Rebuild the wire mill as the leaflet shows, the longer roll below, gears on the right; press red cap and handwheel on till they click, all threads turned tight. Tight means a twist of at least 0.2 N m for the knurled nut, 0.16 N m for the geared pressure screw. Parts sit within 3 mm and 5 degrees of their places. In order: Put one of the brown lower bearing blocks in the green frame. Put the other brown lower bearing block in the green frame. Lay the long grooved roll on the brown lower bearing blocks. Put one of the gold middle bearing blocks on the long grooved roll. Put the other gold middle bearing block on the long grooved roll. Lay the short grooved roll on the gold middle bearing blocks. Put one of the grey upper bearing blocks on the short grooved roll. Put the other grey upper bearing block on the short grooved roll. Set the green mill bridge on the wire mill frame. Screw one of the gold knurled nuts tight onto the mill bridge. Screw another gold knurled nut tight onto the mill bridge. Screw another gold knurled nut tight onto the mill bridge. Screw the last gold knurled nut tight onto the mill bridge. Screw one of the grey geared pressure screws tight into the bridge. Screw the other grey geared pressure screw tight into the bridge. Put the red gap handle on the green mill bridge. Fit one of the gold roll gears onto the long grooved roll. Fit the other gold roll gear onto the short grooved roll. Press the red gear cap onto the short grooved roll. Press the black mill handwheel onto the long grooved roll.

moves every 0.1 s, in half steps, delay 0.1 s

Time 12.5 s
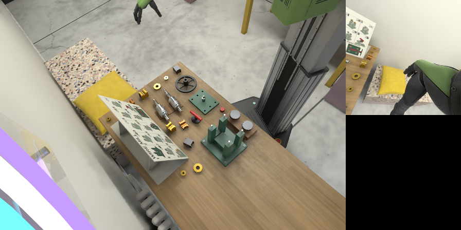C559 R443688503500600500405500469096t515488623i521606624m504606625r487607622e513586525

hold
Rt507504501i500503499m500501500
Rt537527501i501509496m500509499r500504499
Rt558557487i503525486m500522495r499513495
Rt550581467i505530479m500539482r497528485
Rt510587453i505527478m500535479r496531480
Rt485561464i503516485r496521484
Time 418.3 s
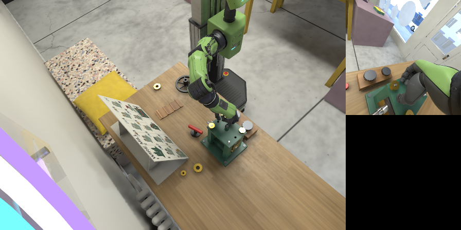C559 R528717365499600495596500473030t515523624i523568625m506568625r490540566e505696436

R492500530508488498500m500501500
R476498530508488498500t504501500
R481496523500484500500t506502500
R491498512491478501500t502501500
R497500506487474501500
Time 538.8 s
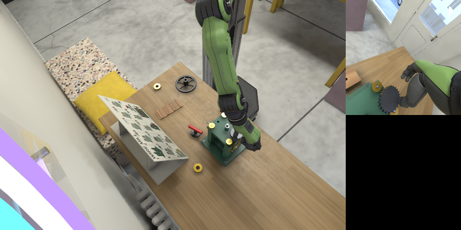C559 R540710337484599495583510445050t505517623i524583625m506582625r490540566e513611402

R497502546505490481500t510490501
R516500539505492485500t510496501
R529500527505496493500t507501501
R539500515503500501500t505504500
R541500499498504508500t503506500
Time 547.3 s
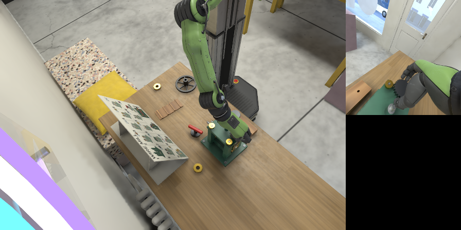C559 R536711345506600507577500436057t517512624i524584626m507583625r490540566e497616409

R499500503479462512500t497493500
R500500504479462512500t498498500
R500500504484470509500t499503500
R502500503493484504500t500504500
Rt500504500
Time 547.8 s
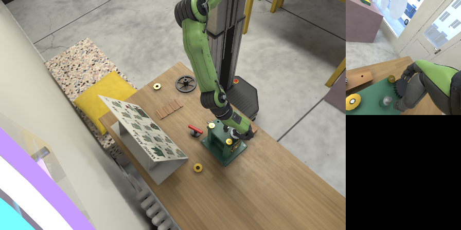C559 R535711345496600491593500463061t515507624i524584626m507583625r490540566e498616408

hold
hold
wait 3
Rt500508500i500493500m500492500
Rt500512500i500489500m500488500
Rt500511500i500489500m500488500
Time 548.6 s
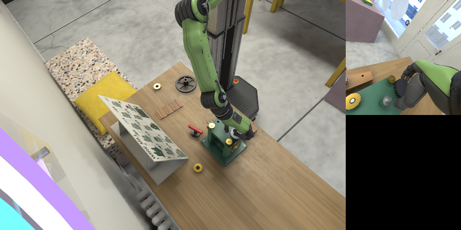C559 R536711345496600491593500463055t515512624i524582626m506581625r490540566e498616408

Rt500502500i500499500m500499500
Rt500509498i499496499m500496498r500500499
Rt501520496i499491498m499491497r500500497
Rt502528493i499487497m499486496
Rt502526493m500486496r500500497
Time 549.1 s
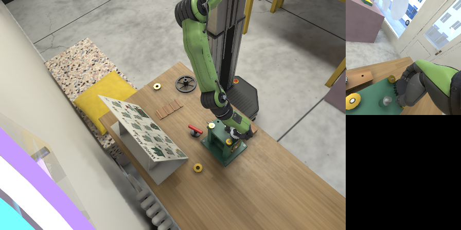C559 R536711345496600491593500463042t515519624i524575626m506576625r490540564e498616408

R500500500502504499500t502528492i498484496m500483495r500500497
R499500498505514497500r500500497
R499500498509520495500r500500497
R498500497510522494500t503526494i498487498m500485496r500501497
R498500497510522494500t506528492i498486497m499484495
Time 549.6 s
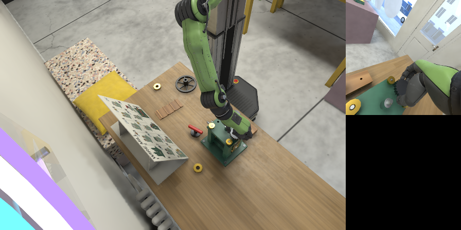C559 R536711345498600496589500454040t512519624i524574625m506575625r490540560e498616408

R497500495510522494500t508529492r500501498
R497500495509518495500r500501498
Rt510528492i497486497
hold
Rt512529492m500483495r500501499
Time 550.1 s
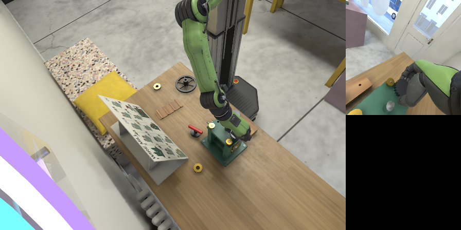C559 R536711345502600503582500443040t510520624i525574625m506575625r490542556e498616408

hold
Rt507515498i498493499m500491498
Rt499500500i500499500m499500500r500499501
Rt500499500i500501500m499501500
R499500498t500498500i500503500m499502500
Rt500497500i500503500m500503500
Rt502492500i499507500m500508500r500499502
Rt504492500i499507500r500499505
Rt504495500m500503499r500499506
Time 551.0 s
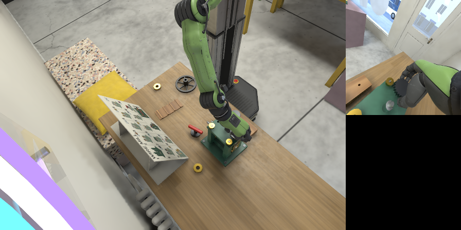C559 R535711345502600503582500442050t510515624i526579626m506581626r490541557e498616408

Rt503499500i499501499r500499506
Rt502500500i499500500m500499500r500500504
hold
Rr500500501
Rr500500501
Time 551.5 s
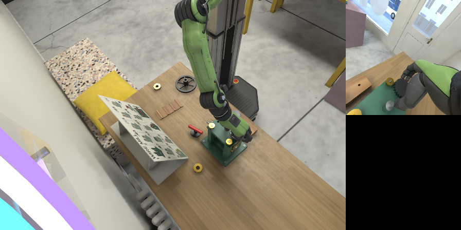C559 R535711345502600503582500442059t514510624i524584626m506584625r490540566e498616408

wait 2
R500488500502492499500t500495501i500505500m500505500
R499472498501482497500
R493458488492478493500t501496500
R482456478482478492500
R467478463471494498500
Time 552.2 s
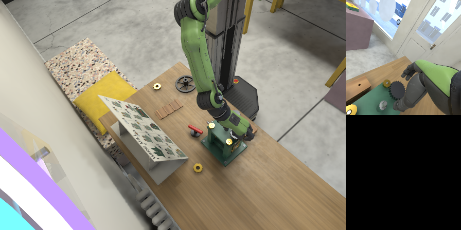C559 R534703342506600497589494455069t515505625i524589626m506588625r490540566e496616410

R461508453464514505500
R466524453467524515500
R470526457475528524500
R481526463479528531500
R489524469481526532500
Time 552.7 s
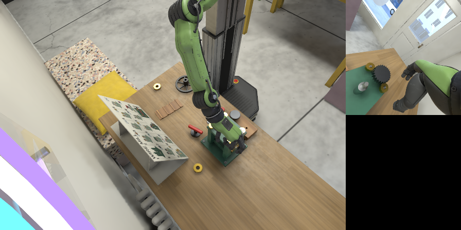C559 R525707331490596473582492443069t515505624i524589626m506588625r490540566e493618411

R496522477480522530500
R501520486480520525500
R500518493478520522500
R498512501476518519500
R495506507475516517500
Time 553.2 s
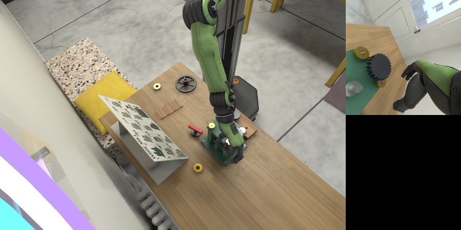C559 R522712326462584462569499428069t515505624i524589626m506588625r490540566e504615405

R490498515474516515500
R481490523472518512500
R471484530474520511500
R465478539474522508500
R460474546474526508500
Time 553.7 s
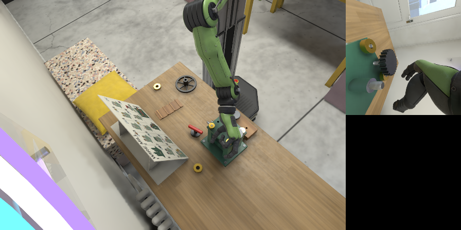C559 R517709331445568451557488419069t515505624i524589626m506588625r490540566e504616405

R455472558478530506500
R455474570481532504500
R461480585487536498500
R472486595493540495500
R493498603500540488500
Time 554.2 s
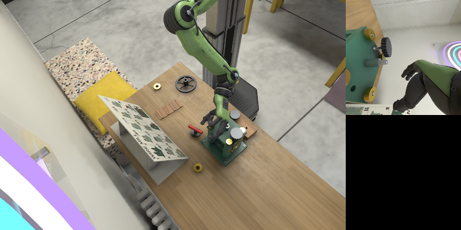C559 R506703350431560460531475408069t515505624i524589626m506588625r490540566e487625415

R517510606506536483500
R544518599511530475500
R564520590515524470500
R579520577516518468500
R589520566517512465500
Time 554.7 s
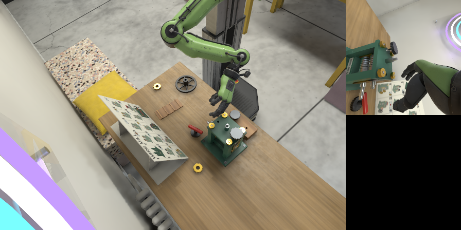C559 R516707377437576485499480402069t515505624i524589626m506588625r490540566e478658434

R597520555515508461500
R602518545513506458500
R603522535509508456500
R596532525506514455500
R569552511503524457500
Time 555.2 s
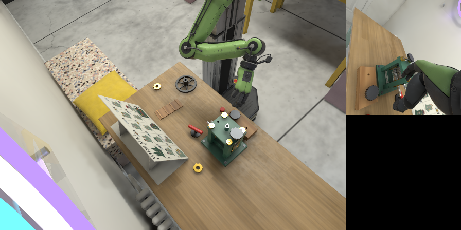C559 R546714390474596500484496401069t515505624i524589626m506588625r490540566e499692445

R537572497500532461500
R497586490496538470500
R467586487495540480500
R459568489495532487500
R466546494496520493500
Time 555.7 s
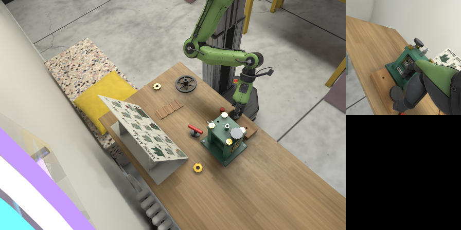C559 R547733388498600502455501411069t515505624i524589626m506588625r490540566e500696452

R482522497496510498500
hold
hold
hold
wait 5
R500510500500494500500t500504500i500497500m500496500
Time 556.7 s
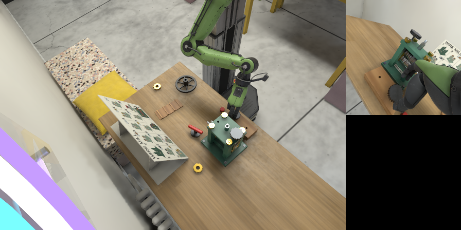C559 R544737388500600500450500414069t515505624i524589626m506588625r490540566e496695453

R500520500500486500500
R500528500500482500500i500497500
R500530500500480500500t500504500i500499500
R499534503500478500500t500512499i499496499m500495499r500500498
R501532502499478498500t500502500i500500499m500498500r500499500
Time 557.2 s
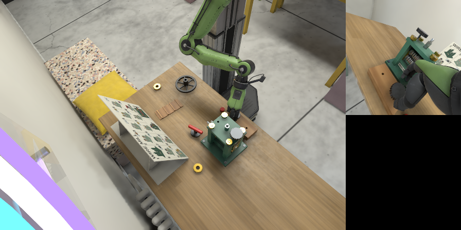C559 R544743387500600500461500408061t515509624i524586626m506585625r490540566e494694456

R500526500500484500500t499497500i500499500m500501500r500500501
R500516500500490500500i500501500r500500501
R501508502
Rt500499500
hold
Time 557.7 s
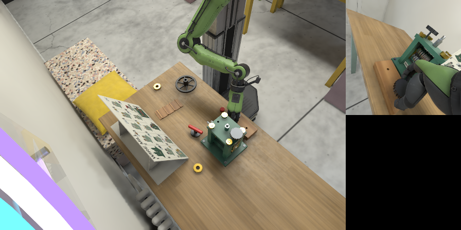C559 R544749388500600500473500404060t515510624i523584625m506584625r490540566e492693458

hold
Rt500509500i500491500m500492500
Rt500512500i500488500m500488500
Rt500512500i500488500m500488500
Rt500501500i501500500m501500500
Rt501508499i500498500m500499499r500500498
Rt502516497i499495499m500495498r500500497
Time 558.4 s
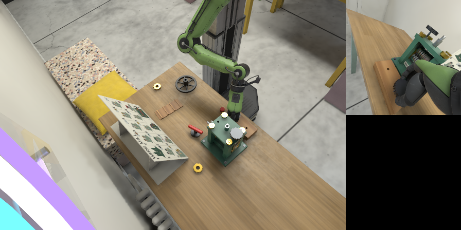C559 R544749388500600500473500404044t515517625i524575625m506575626r490540566e492693458

Rt502519496i499491498m500492497r500500497
Rr500500497
Rt501519496i499488498m500489497r500500497
Rm500489498r500500497
Rr500500497
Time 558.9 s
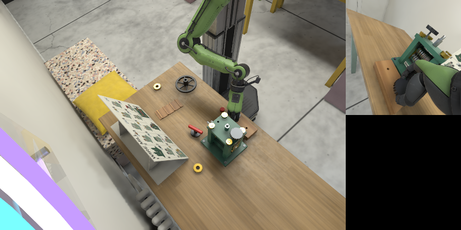C559 R544749388500600500473500404041t515519624i524575625m506575625r490540561e492693459

hold
Rr500501497
hold
hold
R502488499500508500500r500501499
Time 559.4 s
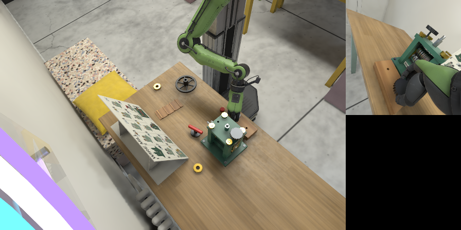C559 R544749388500600500473500404041t515519624i524575625m506575625r490541557e492693458

R502474499500516500500
R502456499500526500500
R502444499500534500500m500490497r500501499
R502440499500538500500
R500442500500538500500
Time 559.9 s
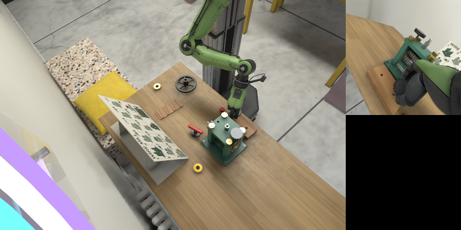C559 R544739387500600500452500412041t515519624i524575625m506575625r490542556e495694455

R500454500500530500500
R500470500500520500500
R498484501501510502500
R499494503
hold
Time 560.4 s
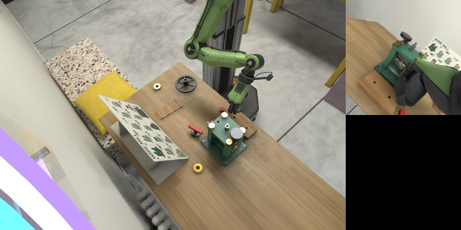C559 R544730387500600500436500423041t515519624i524575625m506575625r490543555e500695450

R502500499500500500500
hold
B499500500
R501498502 B490500500
B476500500
B465500499
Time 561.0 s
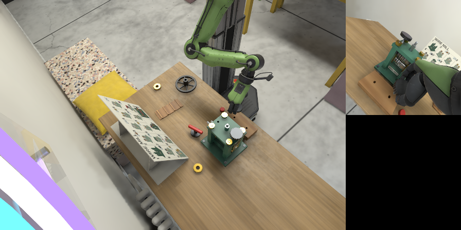C559 R544731388500600500436500423041t515519624i524575625m506575625r490543555e500696451

B464500499
B474500499
hold
Rt502520495i498489498
hold
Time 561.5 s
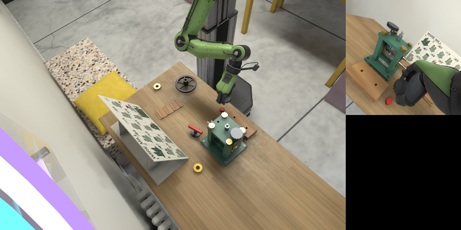C559 R533730401500600500436500423041t515519624i524575625m506575625r490543555e490696462

hold
hold
hold
hold
hold
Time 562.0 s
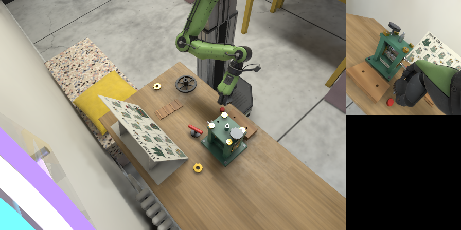C559 R534730400500600500436500423041t515519624i524575625m506575625r490543555e491696461

hold
hold
R499500503
R501512502e500512500
R502524499e500526500
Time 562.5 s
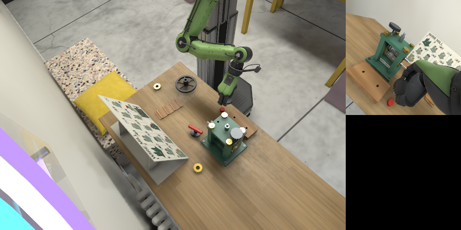C559 R534731399500600500436500423041t515519624i524575625m506575625r490543555e491696461

R502528499e501530497
R500516500e500520500
hold
R501498502
hold
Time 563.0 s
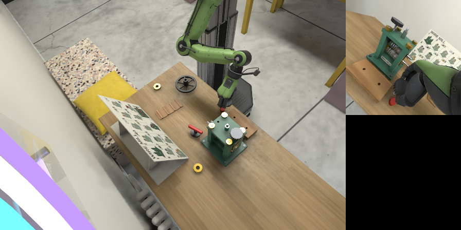C559 R534736399500600500436500423041t515519624i524575625m506575625r490543555e491701461

hold
hold
R479494496503498510500
R456488488506494522500
R430480478508490534500
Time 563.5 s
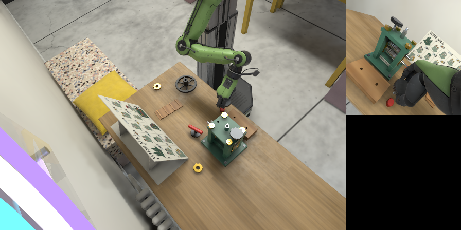C559 R529735398492600502437497422041t515519624i524575625m506575625r490543555e489699460

R409474470511488542500
R400472456506488543500
R405472444499486538500
R418478430488482528500
R431486420482478517500
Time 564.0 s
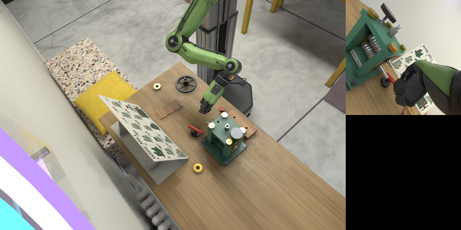C559 R506729387461592502450481416041t516519624i524575625m506575625r490543555e480687453

R448496419480474505500
R465504423482472497500
R479508431483472491500
R488510440487470489500
R493510448490470487500
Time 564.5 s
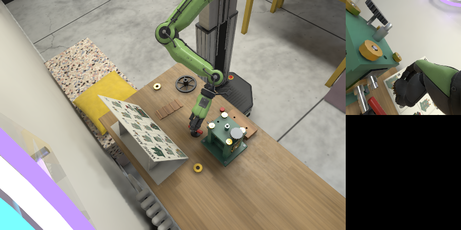C559 R495729366462590479471467410041t516519624i524575625m506575625r490543555e470670448

R496512454494470485500
R500512461497468483500
R503510466500468484500
R502506471503468485500
R502504476504468486500
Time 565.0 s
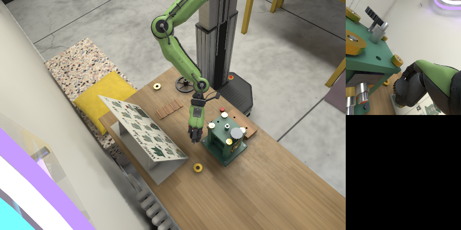C559 R495733354482593468493466406041t516519624i524575625m506575625r490543555e467660445

R502500480507468489500
R501498486507466489500
R500496488508466491500
R499492494509466492500
R496486498510466494500
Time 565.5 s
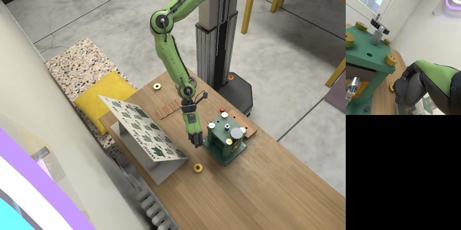C559 R495733350501596472520472406041t516519624i524575625m506575625r490543555e467651441

R496482500509464495500
R494478501508462498500
R491472505509462499500
R490464506507460500500
R491458508505458501500
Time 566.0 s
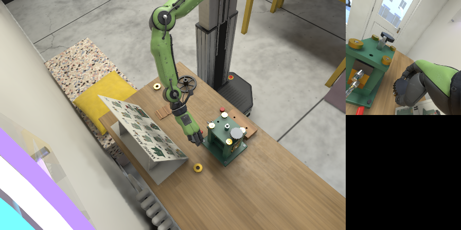C559 R494728350511598482550479416041t516519624i524575625m506575625r490543555e469643437

R490452510503456505500
R490446510501452506500
R493440511500450507500
R496438509496448509500
R503434510493448508500t500520496m500491498
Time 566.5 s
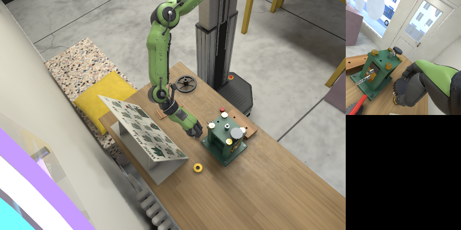C559 R491714353512599489582484445041t516519624i524575625m506575625r490543555e473636431

R510434510493448508500
R522438510493448511500
R536446509494448510500
R556456514497448511500
R573470518503448512500
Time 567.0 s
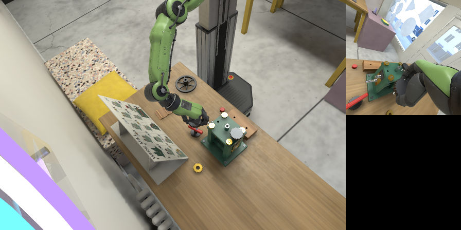C559 R496698355509599488599490491041t514519624i524575625m506575625r490543555e480627425

R590490528508450514500
R598506538512454514500
R581512536513468511500
R551510528511480507500t503520496
R522506517
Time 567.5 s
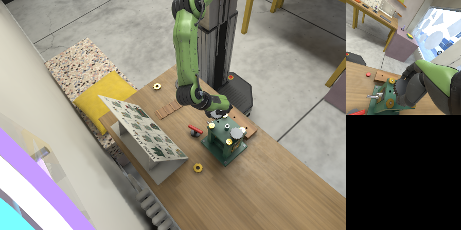C559 R519699363500600499595500531041t514519624i524575625m506575625r490543555e497618416

hold
R498498501500500500500
hold
R503498501
hold
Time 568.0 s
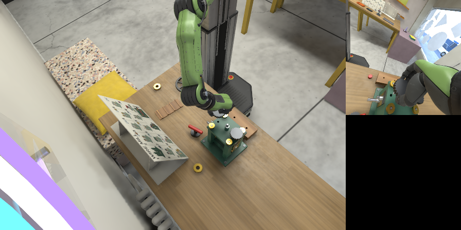C559 R519699364500600500595500532041t515519624i524575625m506575625r490543555e497618416

hold
hold
hold
hold
hold
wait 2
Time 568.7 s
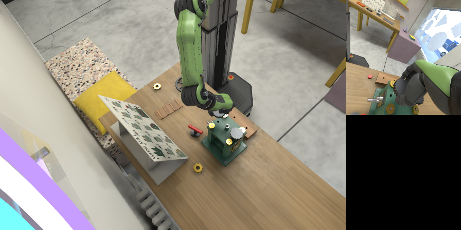C559 R519699364500600500595500532041t515519624i524575625m506575625r490543555e497618416

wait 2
R503502501500504500500
R503508501500508500500
R500512500500512500500
R500512500500512500500
R500512500499510498500
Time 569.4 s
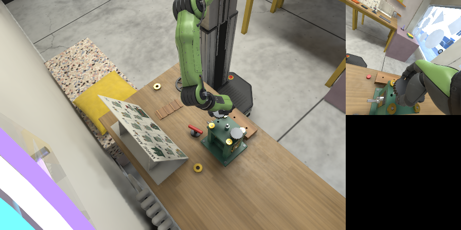C559 R520701364500600500597500526041t515519624i524575625m506575625r490543555e496618416

R501512502499510498500
R501510502500508500500
R502508499498506501500
R502506499500506500500
R500506500500506500500
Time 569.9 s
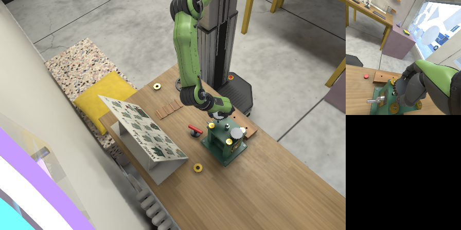C559 R520704364500600500598500518041t515519624i524575625m506575625r490543555e494619417

R501504502500504500500
R501500502
hold
hold
R500498500
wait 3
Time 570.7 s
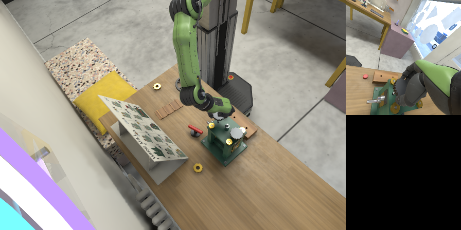C559 R520705364500600500599500516041t515519624i524575625m506575625r490543555e493619417

hold
R500502500500502500500
R500504500
R500504500500502500500
R501504502500504500500
R501506502500506500500
R500506500500506500500
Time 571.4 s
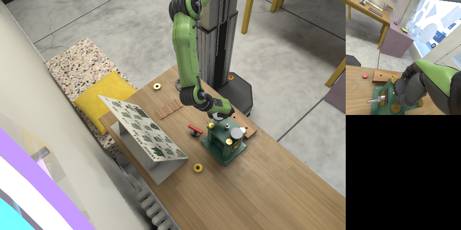C559 R520706364500600500599500513041t515519624i524575625m506575625r490543555e492620418

R500506500500506500500
R501506502500508500500
R502508499500508500500
R500508500498508501500
R501508502500506500500
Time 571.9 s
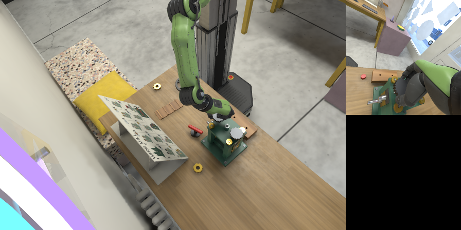C559 R519708364500600500600500507041t515519624i524575625m506575625r490543555e491620418

R501504502500506500500t501520496
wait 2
R500500500
hold
R503500501t501510499i499495500m500495499
R507500500t499500500i500499500m500499500
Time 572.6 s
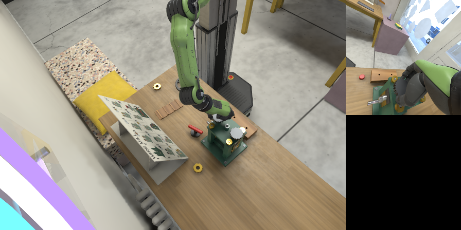C559 R520710364500600500600500503041t515519624i524575625m506575625r490543555e490621419

R514500501t500499500i500502500m500502500
R522500501t500499500i500504500m500504500
R524500509502498499500t500499500i500505500m500505500
R522500522509496495500t500500499i500506500m500506500r500499503
R525500532510496494500t501504500r500498506
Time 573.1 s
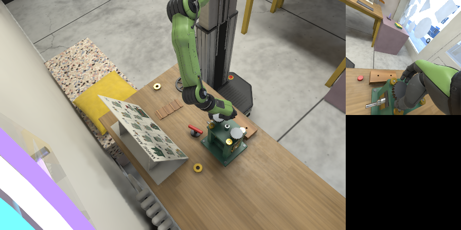C559 R522710365500600500600500503056t514507624i524578625m506578625r490543555e491620418

R533500529507498496500t503509500r500497506
R542498517t501512500r500499506
R547498501495500503500t498515500r500500505
R544498484490502506500t495515500
R532498468486504508500t491512500r500500502
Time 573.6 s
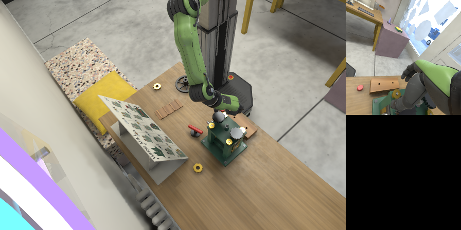C559 R530710370502600504600498504060t523507624i524582625m506582625r490540564e492618418

R514500460485506511500t489505500
R498502460488506511500t491499500
R482500469491504508500t494495500
R469500479493502504500t497493500
R462500490498500501500t499490500
